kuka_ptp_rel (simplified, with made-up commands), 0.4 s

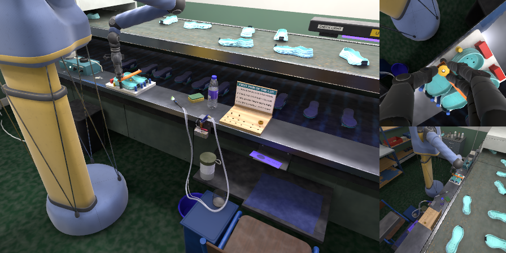R joints 72 33 -112 124 -71 -30 146, 462 -109 863, 0 1 -100, 84 54 0, 19, tips 0 -22 177, 15 19 179, -15 19 178. Torso joints 910. Base. Camera -1011 -1080 1562, 80 24 -55, 30 -96 1

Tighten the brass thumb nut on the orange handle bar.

PTP_REL {A1 2.99, A2 -0.60, A3 -3.48, A4 0.29, A5 3.03, A6 1.31, A7 -40.36}
GRIP(24.9)
SET_thumb({thumb_x 0.0, thumb_y -2.9, thumb_z 0.5})
SET_index({index_x 0.0, index_y 2.9, index_z 0.5})
SET_middle({middle_x 0.0, middle_y 3.3, middle_z 0.1})
